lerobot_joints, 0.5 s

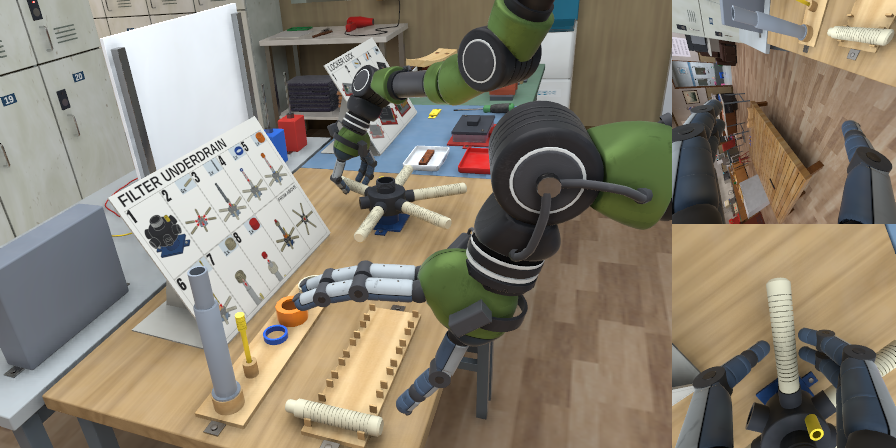R joints 42 24 56 34 -72 75, 533 -569 67, 8 -25 -96, -64 -76 14, 31, tips 0 -24 146, 12 24 147, -12 23 147. L joints 1 -40 141 0 -84 -1, 356 223 246, 83 1 -56, -56 0 -83, 126, tips 0 75 145, 12 -74 147, -12 -74 147. Torso joints 754. Base. Camera 257 630 590, 24 -86 -45, -97 -22 -10
{"right_j1.pos": 41.6, "right_j2.pos": 24.3, "right_j3.pos": 55.7, "right_j4.pos": 34.1, "right_j5.pos": -72.4, "right_j6.pos": 74.6, "right_grip.pos": 25, "right_thumb_x.pos": 0.0, "right_thumb_y.pos": -24.4, "right_thumb_z.pos": 145.5, "right_index_x.pos": 11.5, "right_index_y.pos": 23.9, "right_index_z.pos": 146.7, "right_middle_x.pos": -11.5, "right_middle_y.pos": 23.5, "right_middle_z.pos": 146.7, "left_j1.pos": 1.0, "left_j2.pos": -40.4, "left_j3.pos": 140.6, "left_j4.pos": 0.0, "left_j5.pos": -84.2, "left_j6.pos": -0.7, "left_grip.pos": 100, "left_thumb_x.pos": 0.0, "left_thumb_y.pos": 75.2, "left_thumb_z.pos": 145.4, "left_index_x.pos": 11.5, "left_index_y.pos": -74.0, "left_index_z.pos": 146.6, "left_middle_x.pos": -11.5, "left_middle_y.pos": -74.0, "left_middle_z.pos": 146.6, "t1.pos": 753.7, "forward.pos": 0.0, "left.pos": 0.0, "turn_left.pos": 0.0}

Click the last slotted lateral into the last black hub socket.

{"right_j1.pos": 40.2, "right_j2.pos": 20.2, "right_j3.pos": 66.8, "right_j4.pos": 34.3, "right_j5.pos": -78.6, "right_j6.pos": 77.4, "right_grip.pos": 25, "right_thumb_x.pos": 0.0, "right_thumb_y.pos": -24.9, "right_thumb_z.pos": 145.5, "right_index_x.pos": 11.5, "right_index_y.pos": 23.2, "right_index_z.pos": 146.6, "right_middle_x.pos": -11.5, "right_middle_y.pos": 23.6, "right_middle_z.pos": 146.7, "left_j1.pos": 1.0, "left_j2.pos": -40.4, "left_j3.pos": 140.6, "left_j4.pos": 0.1, "left_j5.pos": -84.2, "left_j6.pos": -0.7, "left_grip.pos": 100, "left_thumb_x.pos": 0.0, "left_thumb_y.pos": 75.2, "left_thumb_z.pos": 145.4, "left_index_x.pos": 11.5, "left_index_y.pos": -74.1, "left_index_z.pos": 146.5, "left_middle_x.pos": -11.5, "left_middle_y.pos": -74.1, "left_middle_z.pos": 146.5, "t1.pos": 753.6, "forward.pos": -0.1, "left.pos": 0.0, "turn_left.pos": 0.0}
